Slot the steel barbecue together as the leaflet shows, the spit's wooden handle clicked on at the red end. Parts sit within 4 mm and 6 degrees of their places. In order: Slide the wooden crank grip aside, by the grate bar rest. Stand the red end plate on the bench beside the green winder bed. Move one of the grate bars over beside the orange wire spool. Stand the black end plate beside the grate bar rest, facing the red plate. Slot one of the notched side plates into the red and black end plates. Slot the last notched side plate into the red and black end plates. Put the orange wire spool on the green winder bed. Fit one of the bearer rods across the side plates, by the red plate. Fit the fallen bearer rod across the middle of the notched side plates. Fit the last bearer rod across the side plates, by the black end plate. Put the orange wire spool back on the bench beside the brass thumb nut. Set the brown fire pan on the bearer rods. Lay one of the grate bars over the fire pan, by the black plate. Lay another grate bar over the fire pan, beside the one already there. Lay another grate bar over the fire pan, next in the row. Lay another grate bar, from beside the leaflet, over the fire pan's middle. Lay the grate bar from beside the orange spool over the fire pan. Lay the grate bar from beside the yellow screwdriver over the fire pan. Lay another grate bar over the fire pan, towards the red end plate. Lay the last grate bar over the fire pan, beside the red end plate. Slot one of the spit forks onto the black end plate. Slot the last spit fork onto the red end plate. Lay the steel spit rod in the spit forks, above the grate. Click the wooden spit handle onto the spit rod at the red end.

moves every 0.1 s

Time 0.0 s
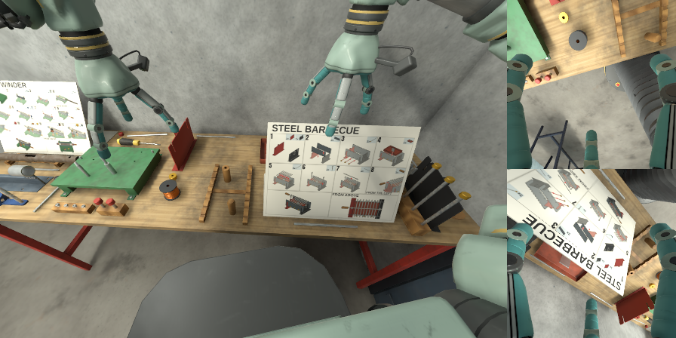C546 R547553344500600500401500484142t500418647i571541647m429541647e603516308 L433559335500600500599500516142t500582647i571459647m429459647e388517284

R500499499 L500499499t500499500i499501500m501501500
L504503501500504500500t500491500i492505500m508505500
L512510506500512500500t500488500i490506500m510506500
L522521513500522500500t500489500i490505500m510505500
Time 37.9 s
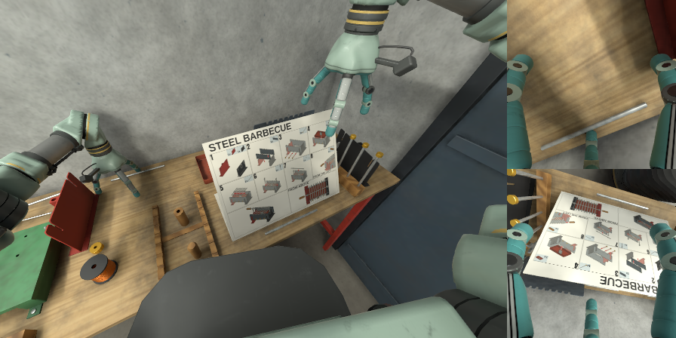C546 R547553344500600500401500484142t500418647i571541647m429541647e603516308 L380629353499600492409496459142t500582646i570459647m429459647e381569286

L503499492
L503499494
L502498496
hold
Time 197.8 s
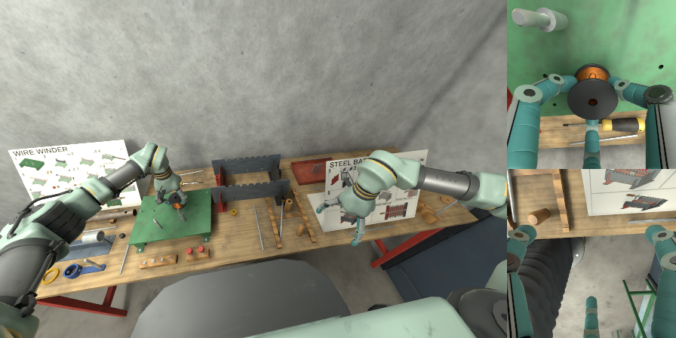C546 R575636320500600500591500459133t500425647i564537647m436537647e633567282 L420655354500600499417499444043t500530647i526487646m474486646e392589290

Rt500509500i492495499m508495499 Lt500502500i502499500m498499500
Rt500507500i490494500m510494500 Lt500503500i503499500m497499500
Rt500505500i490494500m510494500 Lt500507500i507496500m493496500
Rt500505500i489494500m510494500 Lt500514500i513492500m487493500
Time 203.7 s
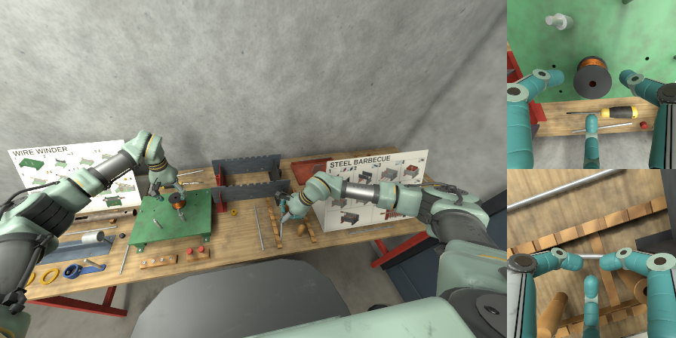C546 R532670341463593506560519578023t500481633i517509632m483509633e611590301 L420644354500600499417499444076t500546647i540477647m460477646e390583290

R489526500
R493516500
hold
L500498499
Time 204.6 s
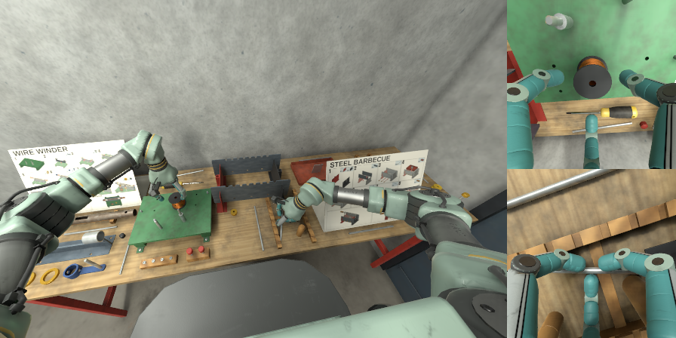C546 R530676341463593506560518578016t500485633i515508633m486508632e607595302 L420644354500600499417499444076t500546647i540477647m460477646e390583291

Rt500505500i496498500m504498500
Rt500504500i496498500m500500501
Rt500504500i496498500
Rt500499500i496498500m499501500
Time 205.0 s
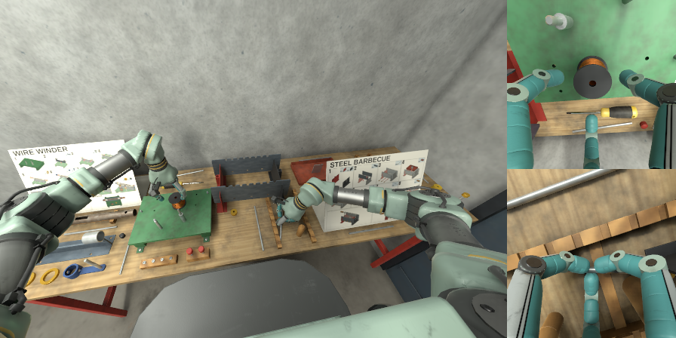C546 R530676341463593506560519578009t500489633i510506633m488507633e607595302 L420644354500600499417499444076t500546647i540477647m460477646e390583291

Ri496498500
Ri496498500
Ri495498500
Rt500505497i494497496m506497497
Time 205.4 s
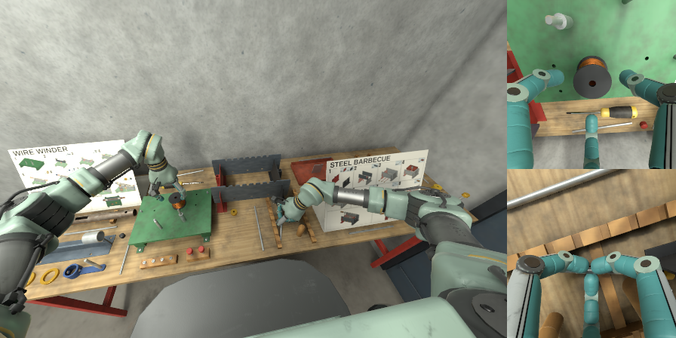C546 R530676341463593506560519578008t500488633i507504634m487508633e607595302 L420644354500600499417499444076t500546647i540477647m460477646e390583290

Rt500514490i484492484m517490486
Rt500520483i476487471m525486475
Rt500520482i475487469m528484470
Rt500519484i475488472
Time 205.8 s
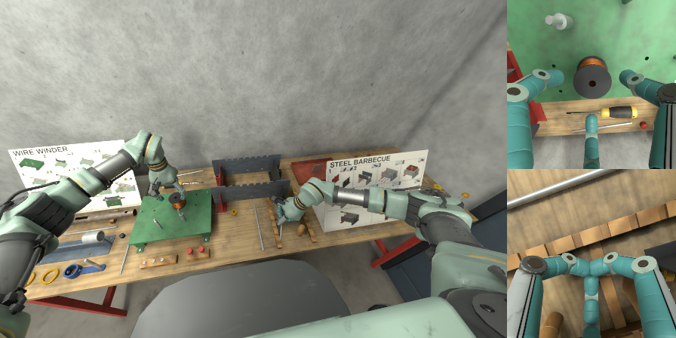C546 R530675341463593506560519578003t500492630i505501631m487508633e607595302 L420644354500600499417499444076t500546647i540477647m460477646e390583291

hold
L500499499
Rm528483468
hold
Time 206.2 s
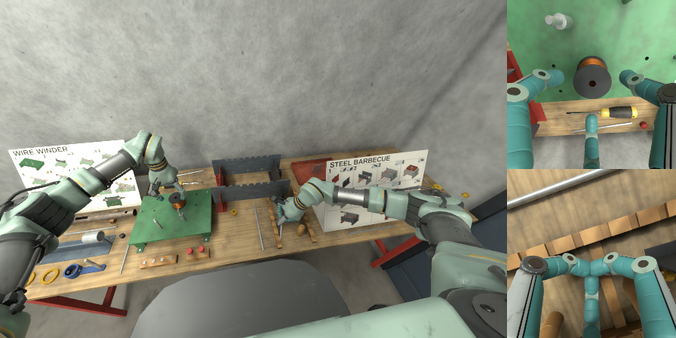C546 R530675341463593506560519578003t500493630i505502631m487508634e607595302 L420644354500600499417499444076t500546647i540477647m460477646e390583291

hold
R499496499
R499491499
R500483499
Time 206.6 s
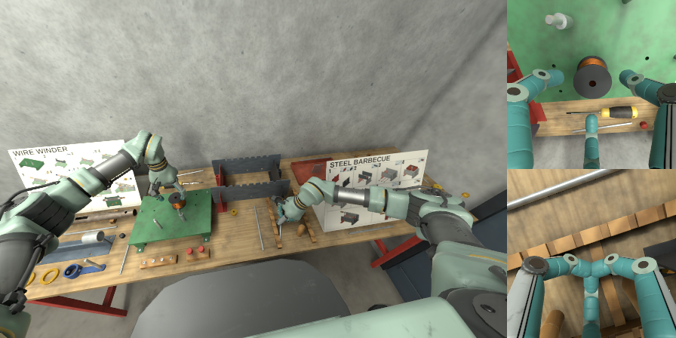C546 R530674341463593506560519578000t500494630i504503630m493504630e607595302 L420644354500600499417499444076t500546647i540477647m460477646e390583290

R499477498t500518484i475485472m523487474
R500472497
R500470495t500502503i499499502m502499502
R501471495i499499502m503499502
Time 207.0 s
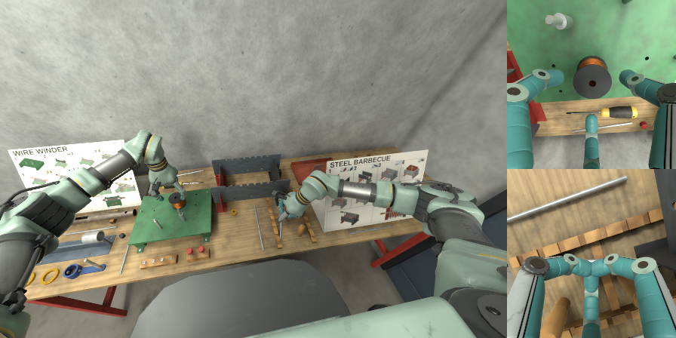C546 R530665340463593506560519578000t500494632i505504633m493504633e610590303 L420644354500600499417499444076t500546647i540477647m460477646e390583290

R501477495t500501501i500500501m502499500
R501485497t500510493i486491488m514492488
Rt500508494i488492491m511493491
Rt500503498i493496496m505497496
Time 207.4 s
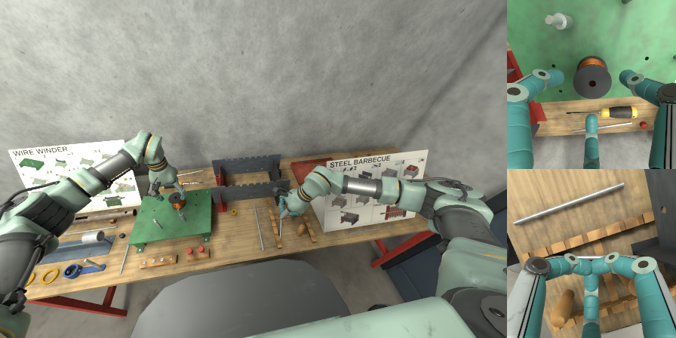C546 R530660340463593506560519578000t500494633i505504634m493504633e612587303 L420644354500600499417499444076t500546647i540477647m460477646e390583290

Rt500502498i495498497m504498497
R500498499500499500500t500501498
R502494498501494498500
R504489496502487496500
R507482494504479494500
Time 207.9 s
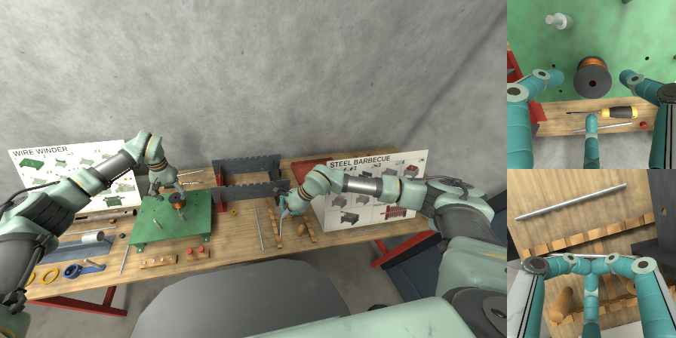C546 R531659339464593505555517582000t500493633i506504634m493504633e612586304 L420644354500600499417499444076t500546647i540477647m460477646e390583290

R508477493505472492500
R509475493506468491500
R509475493506467490500i496499496
R507477494506467491500
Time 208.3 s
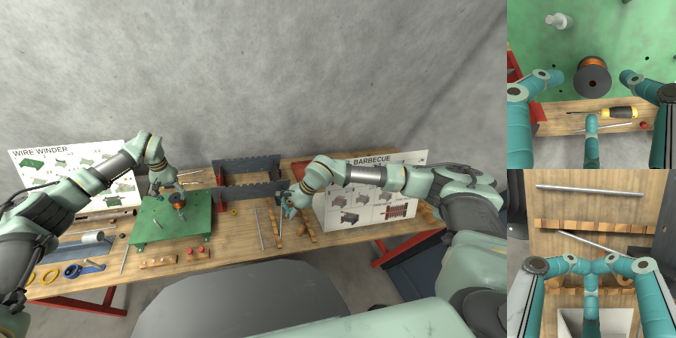C546 R534651337473596500524507597000t500493633i506504634m493504633e612578307 L420644354500600499417499444076t500546647i540477647m460477646e390583290

R505480495507467491500i496499497
R502485496508467492500
R501489498508468493500t500502499
R499492498507472495500
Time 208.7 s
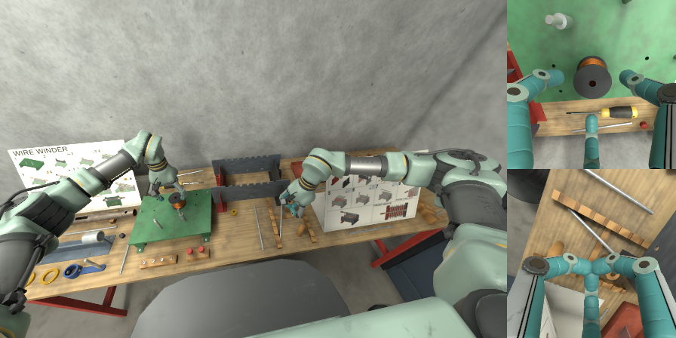C546 R536646336483598500484497599000t500493632i506504633m493504633e610571311 L420644354500600499417499444076t500546647i540477647m460477646e390583290

R499493499506478496500
R499496499504487498500
hold
hold
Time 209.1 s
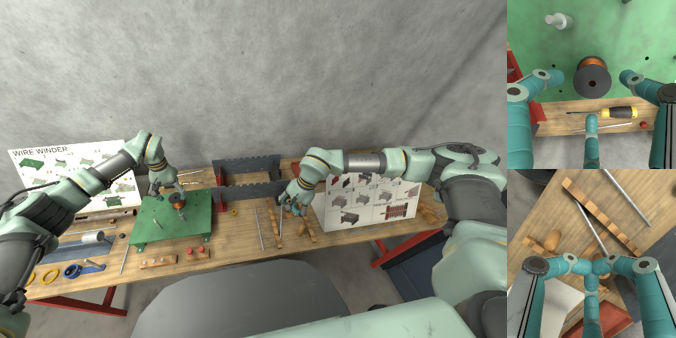C546 R536644336486599502464493593000t500493632i506504633m493504633e609568312 L420644354500600499417499444076t500546647i540477647m460477646e390583290

hold
Rt500498501i499500500m501500500
Rt500483511i510507508m490506508
Rt500460518i530518517m464521518
Rt500443515i556533514m447531515
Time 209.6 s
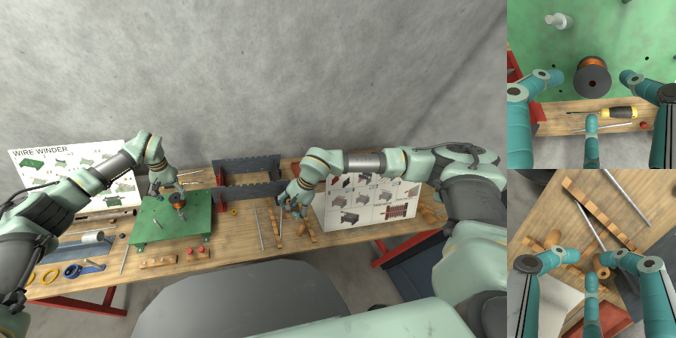C546 R536644336486599502464493593045t500466648i523515647m474515647e608568312 L420644354500600499417499444076t500546647i540477647m460477646e390583290

Rt500445504i554531505m454526507
Rt500463497i538521497m469518497
Rt500481495m482510495
hold
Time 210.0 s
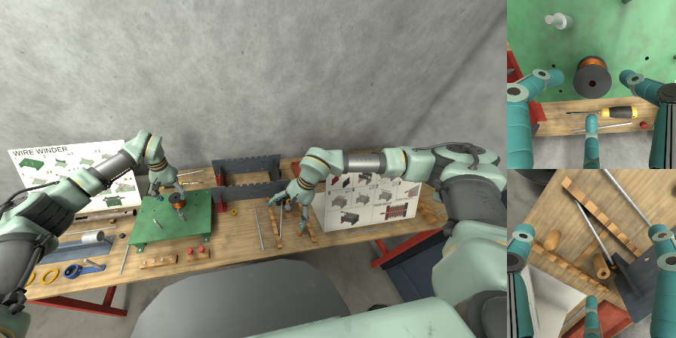C546 R536644336486599502464493593142t500419647i570541648m432539648e608568312 L420644354500600499417499444076t500546647i540477647m460477646e390583290

Rt500496499i502501499
Rt500512500i493496499m506496499
R499500498t500516500i490494499m510495499
R499501498t500512499m510495499
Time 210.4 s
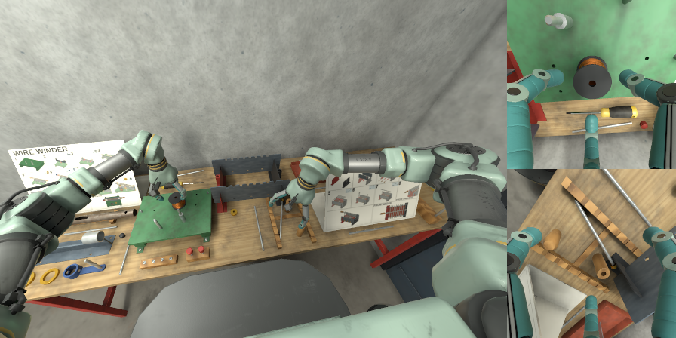C546 R536645336486599502465493593126t500430647i562536647m438536647e608568312 L420644354500600499417499444076t500546647i540477647m460477646e390583290

R499502498t500507499i492495499m510495499
R500502499t500505500i490494500m511494500
R500502499t500505500i490494500m511493500
R499502499t500506500i490494500m511493500
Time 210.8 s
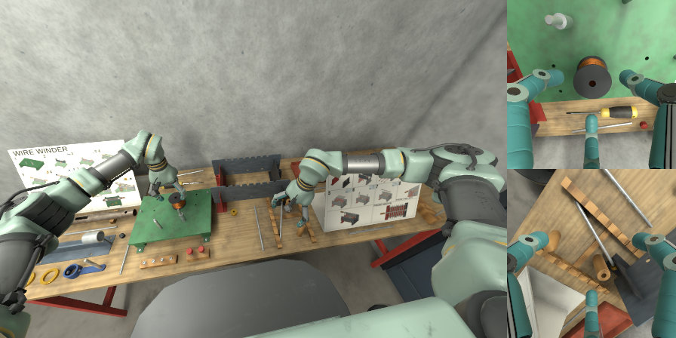C546 R535646336486599502464493593104t500437647i552530647m450529646e608569312 L420644354500600499417499444076t500546647i540477647m460477646e390583290

R499502499t500507500i490494500m511493500
R499502499t500507500i490494500m511494500
R500502499t500508500i490494500m511494500
R500502498t500508500i490494500m511494500
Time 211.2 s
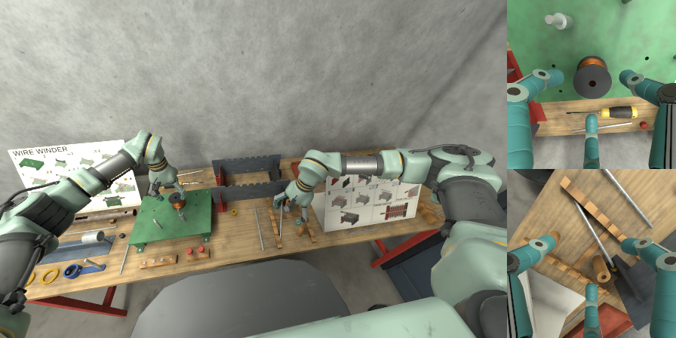C546 R535647336486599502464493593080t500446647i540523647m463521646e608570312 L420644354500600499417499444076t500546647i540477647m460477646e390583290

R500502498t500509500i490494500m510494500
R499502498t500509500i490494500m510494500
R499502499t500512500i490494500m510494500
R499502499t500512500i489494500m510494500
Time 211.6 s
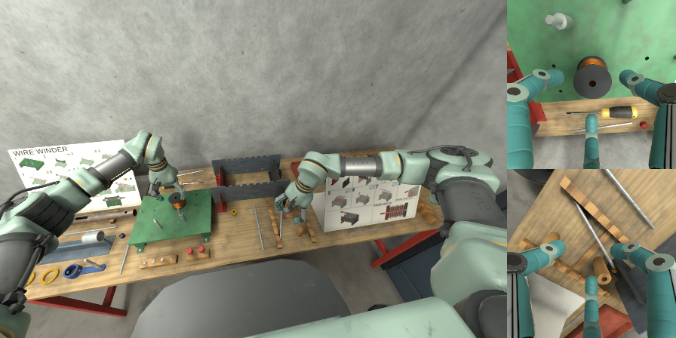C546 R535648336486599502464493593053t500459647i528517647m475515646e608570312 L420644354500600499417499444076t500546647i540477647m460477646e390583290

R499502499t500512500i489494500m510494500
R499502499t500512500i489494500m504498500
R500502499t500512500i495497500m504498500
R500502499t500512500i496497500m503498500
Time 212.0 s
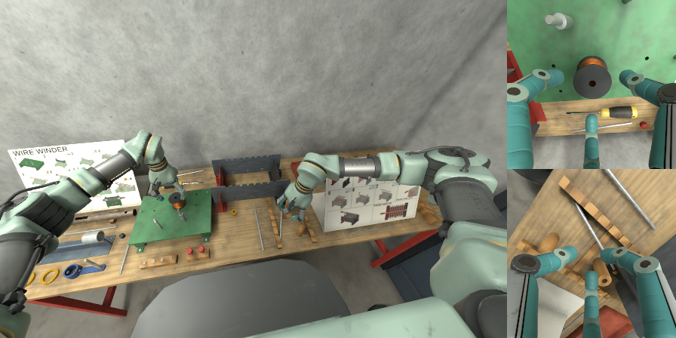C546 R535649336486599502464493593030t500474647i518511647m482511647e607571313 L420644354500600499417499444076t500546647i540477647m460477646e390583290

R500502499t500503499i495496498m505497498
R499502499t500514494i479488489m520488489
R499502499t500503499i497498499m503499499
R499502498t500513495i487493492m512493493
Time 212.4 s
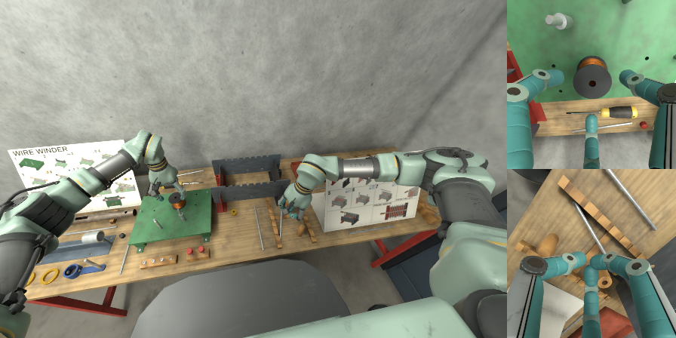C546 R535650336486599502464493593007t500483644i508504643m492505642e607572313 L420644354500600499417499444076t500546647i540477647m460477646e390583290

R500502498t500496503i509506505m491506505
R500502498t500501500i500501500m500500501
R500501499t500495504i509506505m491505505
R499501499
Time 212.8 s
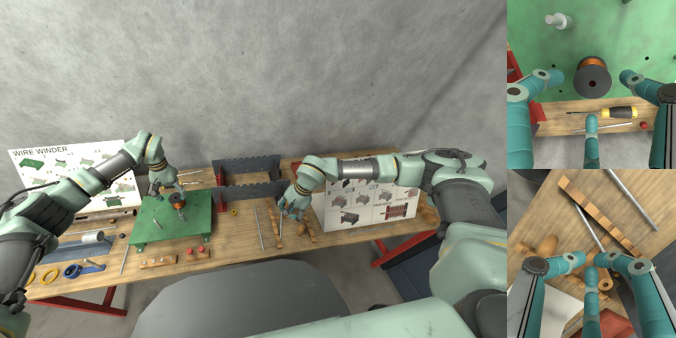C546 R535652336486599502464493593014t500483646i512507645m488507645e607572313 L420644354500600499417499444076t500546647i540477647m460477646e390583290

R499502499
R499502499m498502501
R500502499500500499500
R500502499
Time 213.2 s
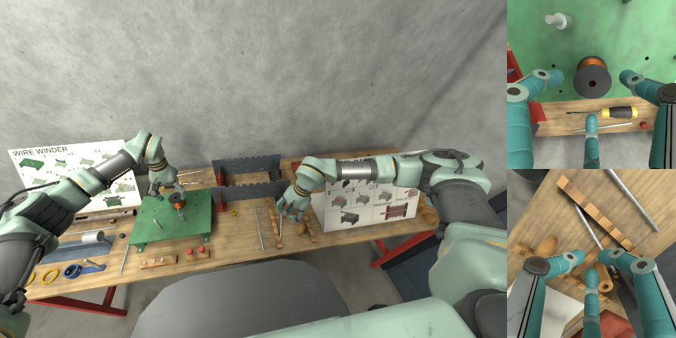C546 R534653336486599502464493593020t500482647i515509647m484509647e606573313 L420644354500600499417499444076t500546647i540477647m460477646e390583290

R500502499i501500500
R499502499
R499502499
R499502499
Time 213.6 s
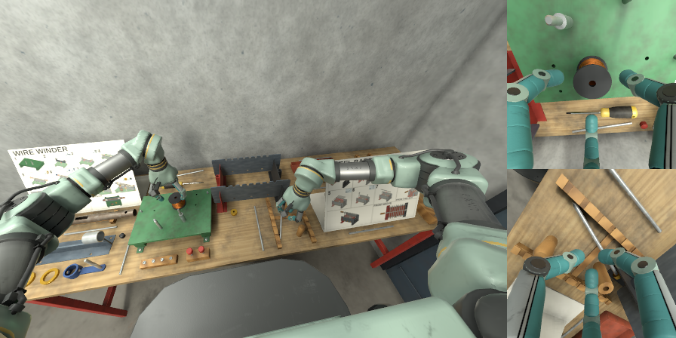C546 R534654336487599502464493593021t500482647i516509647m484509647e606574313 L420644354500600499417499444076t500546647i540477647m460477646e390583290

R500502499
R499506498
R498513498
R497519499
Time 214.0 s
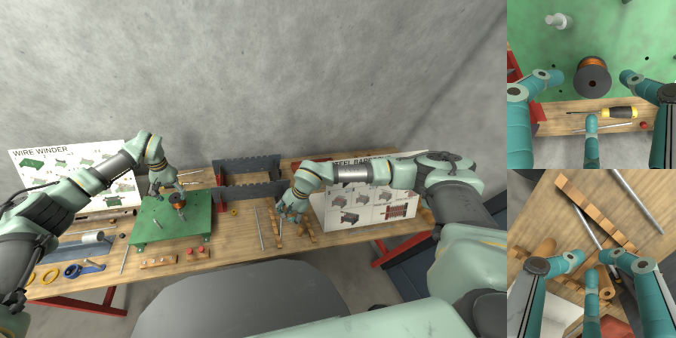C546 R534657336487599502464493593021t500482647i516509647m484509647e605575313 L420644354500600499417499444076t500546647i540477647m460477646e390583290

R496522500
R497522500
R497522499
R497520499
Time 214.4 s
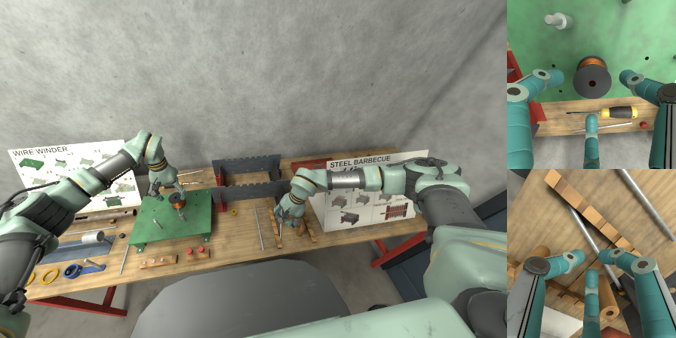C546 R533665336487599502464494593021t500482647i516509647m484509647e603580313 L420644354500600499417499444076t500546647i540477647m460477646e390583290

R497517499
R498514499
R498513499
R498511499
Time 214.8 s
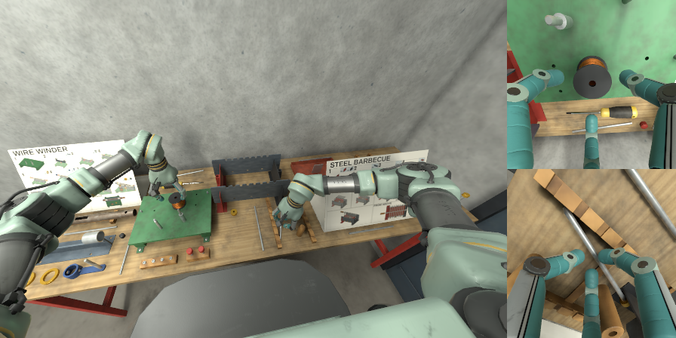C546 R532671336487599502464493593021t500482647i516509647m484509647e601583313 L420644354500600499417499444076t500546647i540477647m460477646e390583290

R499508499
R500504499
R500501499
hold
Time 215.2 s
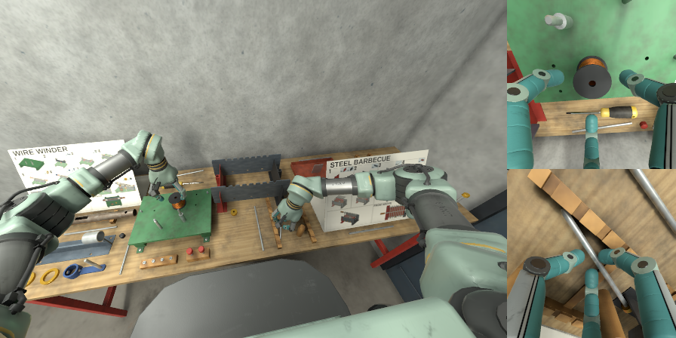C546 R532673336487599502464493593021t500482647i516509647m484509647e600585313 L420644354500600499417499444076t500546647i540477647m460477646e390583290

hold
R500500499
R500502499
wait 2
R499500499
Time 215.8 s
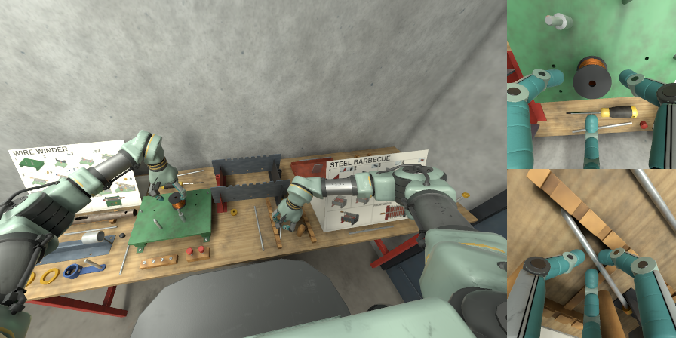C546 R532674336487599502464493593020t500482647i515509646m484509647e600585313 L420644354500600499417499444076t500546647i540477647m460477646e390583291

hold
Rt500499500
Rt500504500i498499501m504498500
Rt500505500i497498501m504497500
Rt500505500i496498500m504497500
Rt500505500i495497500m505497500
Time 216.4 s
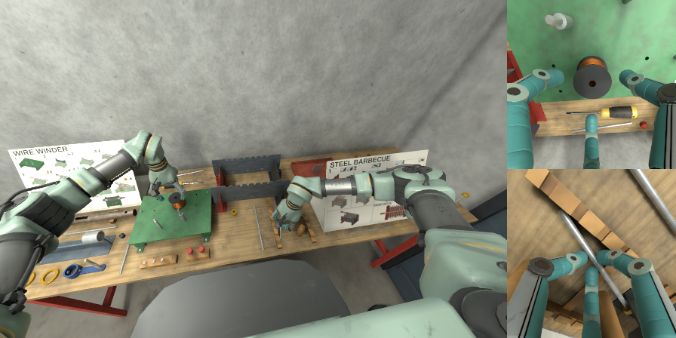C546 R531674336487599502464493593013t500486647i513507647m488507647e600585313 L420644354500600499417499444076t500546647i540477647m460477646e390583291

Rt500505500i497498500m505497500
Rt500505500i500500499m505497500
Rt500506500m506497500
Rt500506499m506497499
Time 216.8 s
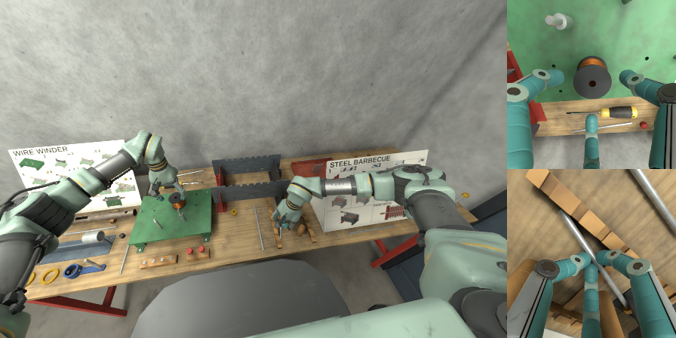C546 R531674337487599502464493593006t500491647i513508647m492504647e599585314 L420644354500600499417499444076t500546647i540477647m460477646e390583291

Rt500505497i491495496m507496496
Rt500505496i489493495m508496494
Rt500506497
Ri490494496m508496496
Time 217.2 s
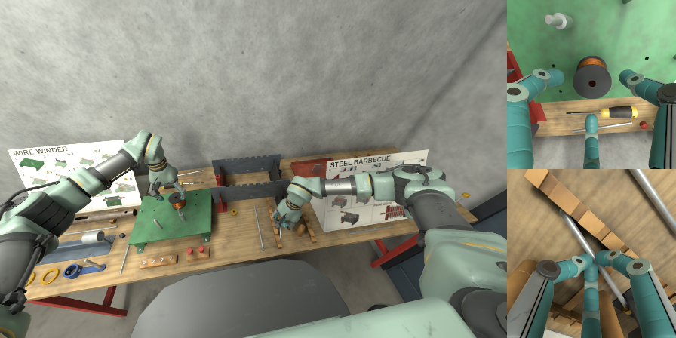C546 R531674336487599502464493593003t500493646i512507647m494503646e600585313 L420644354500600499417499444076t500546647i540477647m460477646e390583290

hold
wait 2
R501497499
R501494499
R501489499
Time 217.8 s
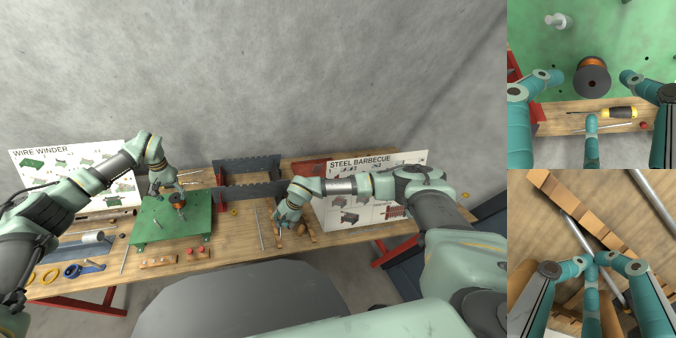C546 R531673336487599502464493593001t500493647i510505646m494503647e600585313 L420644354500600499417499444076t500546647i540477647m460477646e390583290

R500486498t500505497
R500481498t500506497i492496496m509495495
R500478497t500506496i491495495m510495493
R501474497t500508496i491495495m511493493
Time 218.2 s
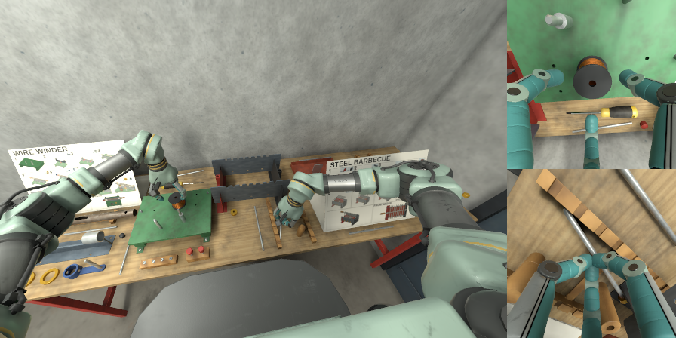C546 R532668336487599502464493593000t500493646i507504645m494504647e601582314 L420644354500600499417499444076t500546647i540477647m460477646e390583290

R500473496t500509495i490495494m512493492
R501475496i489494494m512492492
R500480496t500510494i488493493m513492491
R500488497t500511494i488493492m515491490
